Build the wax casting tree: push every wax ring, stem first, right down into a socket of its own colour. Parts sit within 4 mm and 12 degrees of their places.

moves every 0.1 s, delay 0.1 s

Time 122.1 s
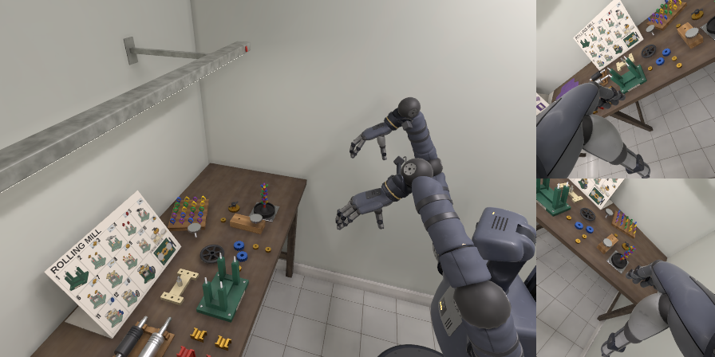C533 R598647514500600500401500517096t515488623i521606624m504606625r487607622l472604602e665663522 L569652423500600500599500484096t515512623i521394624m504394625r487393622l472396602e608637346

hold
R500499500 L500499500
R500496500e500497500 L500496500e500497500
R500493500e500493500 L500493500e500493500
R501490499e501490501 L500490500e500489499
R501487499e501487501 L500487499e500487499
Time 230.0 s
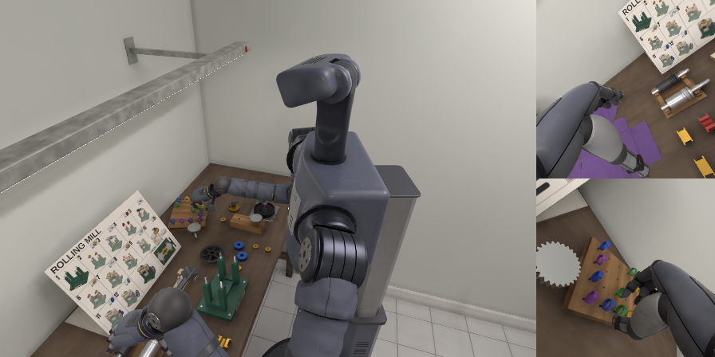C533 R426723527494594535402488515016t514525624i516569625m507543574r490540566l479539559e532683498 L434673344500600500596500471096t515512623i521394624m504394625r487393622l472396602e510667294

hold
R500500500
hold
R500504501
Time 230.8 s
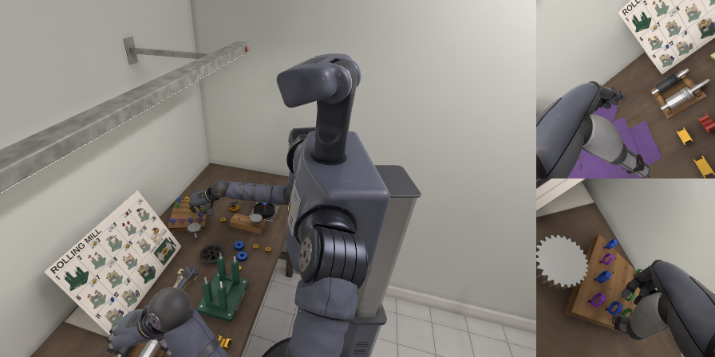C533 R424729528493594535402488513016t514525624i516569625m507543574r490540566l479539559e530683498 L435672344500600500596500471096t515512623i521394624m504394625r487393622l472396602e510667294

R499510504
R500505502500500500500
hold
hold
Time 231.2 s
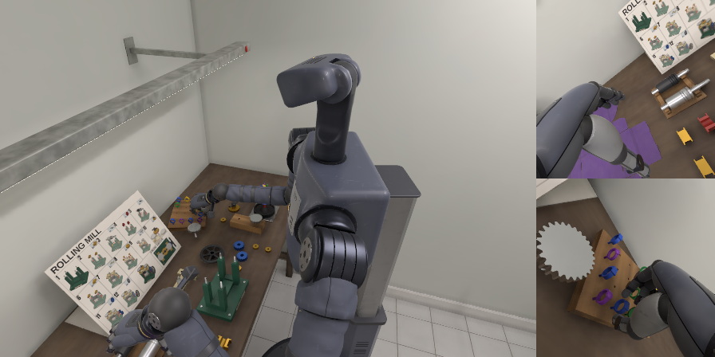C533 R424733530493593535402487512016t514525624i516569625m507543574r490540566l479539559e530683498 L435672344500600500596500471096t515512623i521394624m504394625r487393622l472396602e510667294

Rt501504500i500497500
Rt501505500i500496500
hold
Rt500504500i500496500
Rt500504500i500496500
Rt500501499i500498499
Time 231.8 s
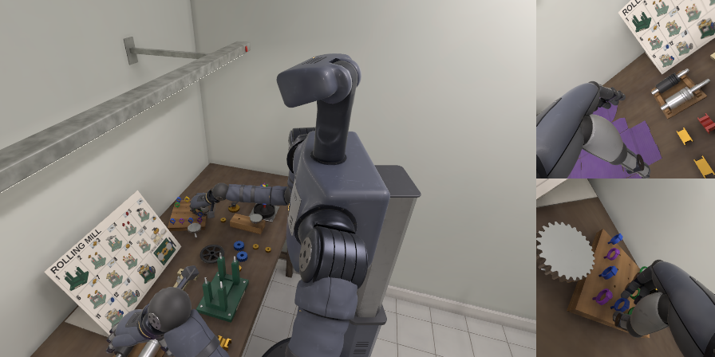C533 R424733530493593535402487512010t515530624i516565625m507543574r490540566l479539559e530683498 L435672344500600500596500471096t515512623i521394624m504394625r487393622l472396602e510667294

R500501500t500504498i500495498m500500497r500500498l500500498
Rr500500497
R500499500t501506499i501495499m500500497l501500497
R500493500i501495499m500500497r500500497
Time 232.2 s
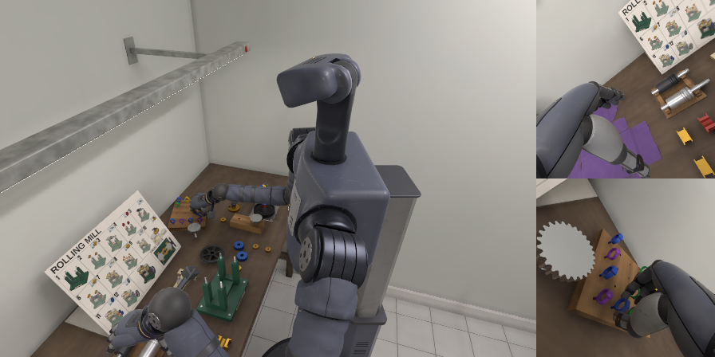C533 R424733530493593535402488512009t515530624i515564625m507543572r490540564l479539558e530683498 L435672344500600500596500471096t515512623i521394624m504394625r487393622l472396602e510667294

R501486500m500500497r500500497l501501498
R506479500503499500500t500505499m500500497l500501498
R513475500505499500500
R525475499507499500500m500501498r500501498l500501499
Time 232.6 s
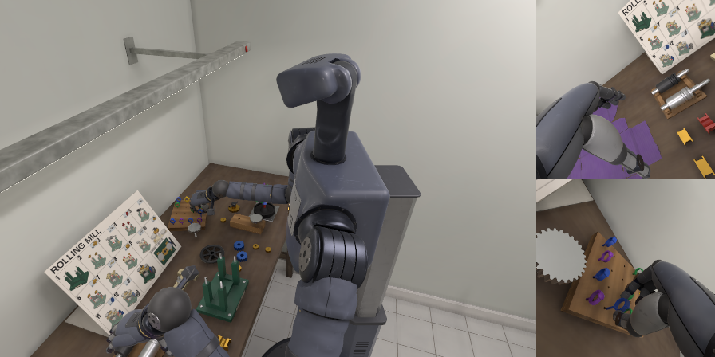C533 R425727530492593537401487512008t515531624i516564625m507543569r490540561l479540555e532682499 L434673344500600500596500471096t515512623i521394624m504394625r487393622l472396602e510667294

R536478497507498500500
R545480496508498500500
R549481496509498500500
R551484494509498499500
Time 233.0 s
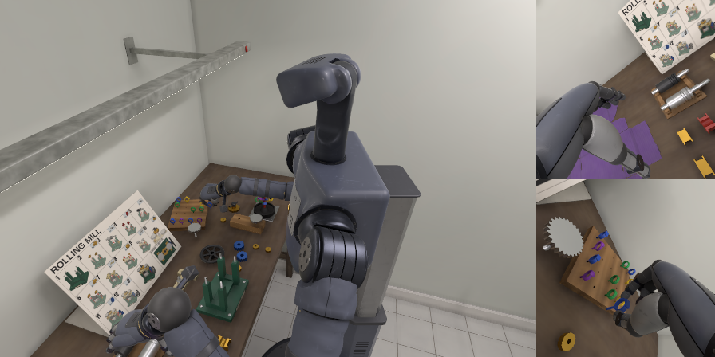C533 R439717529491588546401486508009t515531624i516564625m507544567r490541559l479541554e547680500 L435673344500600500596500471096t515512623i521394624m504394625r487393622l472396602e510667294

R551486493510497499500
R552489494511497499500
R553491496511497500500
R552493498512497500500
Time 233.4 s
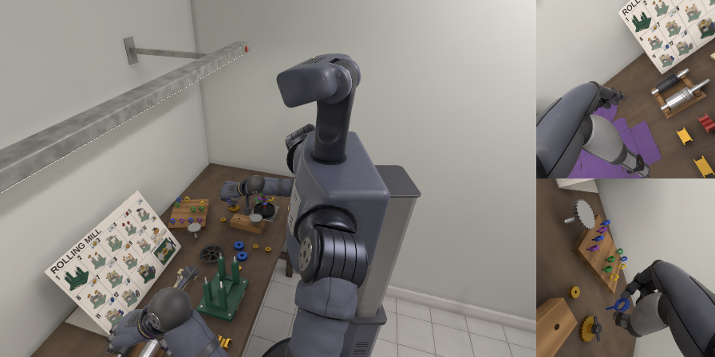C533 R461710527489580559401486501009t515531624i516564625m507544567r490541559l479541554e570673494 L435673344500600500596500471096t515512623i521394624m504394625r487393622l472396602e510667294

R550495500514497499500
R546496503515497499500
R541497506515497500500
R536499510517496500500
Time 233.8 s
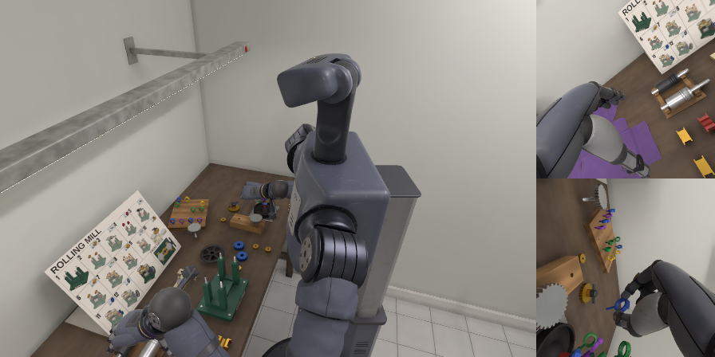C533 R483707527487567573401487494009t515531624i516564625m507544567r490541559l479541554e591662479 L435672344500600500596500471096t515512623i521394624m504394625r487393622l472396602e510667294

R532501512518496499500
R524504512516496499500e500503456
R515506511513497500500e492509464
R507505507507498500500e492508479
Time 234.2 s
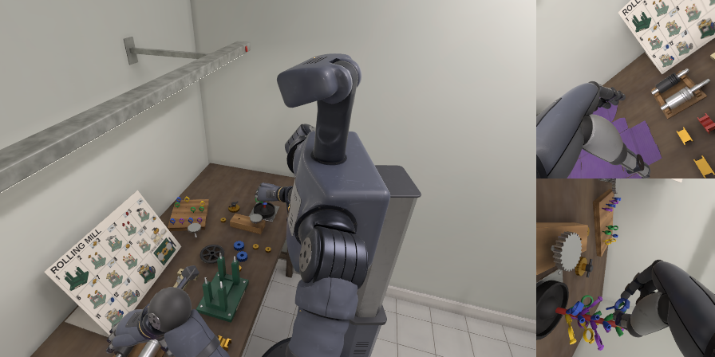C533 R497707532482547586402490485009t515531624i516564625m507544567r490541559l479541554e596659459 L435672344500600500596500471096t515512623i521394624m504394625r487393622l472396602e510667294

hold
hold
R500500500
R500500500
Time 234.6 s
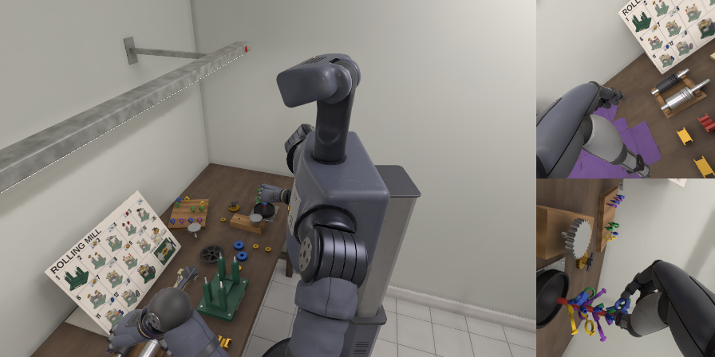C533 R499708534481542589402491483009t515531624i516564625m507544567r490541559l479541554e594661454 L435672344500600500596500471096t515512623i521394624m504394625r487393622l472396602e510667294

R501503502500497503500
R501505505499494506500
R501506506499495505500
R501505506
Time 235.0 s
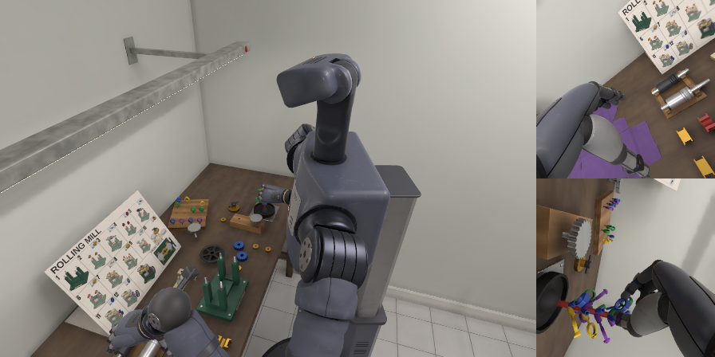C533 R499709535474541587404486478009t515531624i516564625m507544567r490541559l479541554e592663451 L435673344500600500596500471096t515512623i521394624m504394625r487393622l472396602e510667294

R500505505e500501506
R499505505e501501508
R500505504e499502505
R500504504e498502504
